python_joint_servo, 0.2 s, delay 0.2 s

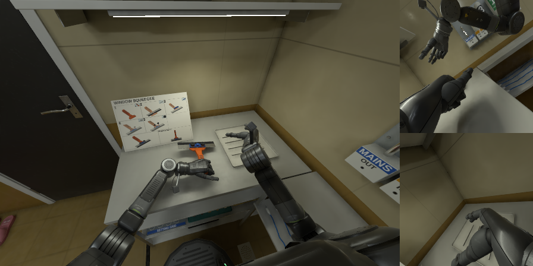R joints 4 27 -8 131 162 75 -63, 482 -310 1018, 88 23 -42, 26 -97 0, 96, tips 15 -9 124, 24 103 125, 6 103 126, -10 40 66, -21 39 60. L joints 30 0 -41 64 91 -60 -81, 397 -164 814, -9 -60 -80, 5 80 -60, 0, tips 69 -93 79, 22 -43 72, 5 -38 68, -11 -38 68, -29 -46 77. Torso joints 338. Base. Head -14 42. Camera 79 -23 1435, 71 -18 -68, -25 -97 0
right.servo_j([0.065, 0.466, -0.146, 2.295, 2.823, 1.313, -1.095])
right.gripper.move(0.096)
right.move_thumb(0.015, -0.009, 0.124)
right.move_index(0.024, 0.103, 0.125)
right.move_middle(0.006, 0.103, 0.126)
right.move_ring(-0.010, 0.040, 0.066)
right.move_little(-0.021, 0.039, 0.060)
left.servo_j([0.522, -0.008, -0.707, 1.116, 1.596, -1.054, -1.422])
left.gripper.move(0.000)
left.move_thumb(0.069, -0.093, 0.079)
left.move_index(0.022, -0.043, 0.072)
left.move_middle(0.005, -0.038, 0.068)
left.move_ring(-0.011, -0.038, 0.068)
left.move_little(-0.029, -0.046, 0.077)
torso.move(0.338)
base.move(0.000, 0.000, 0.000)
head.move(-0.248, 0.738)

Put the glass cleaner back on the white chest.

right.move_ring(-0.010, 0.041, 0.066)
right.move_little(-0.022, 0.039, 0.059)
left.servo_j([0.536, -0.019, -0.749, 1.005, 1.671, -1.017, -1.540])
left.move_thumb(0.065, -0.096, 0.080)
left.move_index(0.023, -0.044, 0.068)
left.move_middle(0.005, -0.040, 0.062)
left.move_ring(-0.011, -0.039, 0.064)
left.move_little(-0.029, -0.046, 0.076)
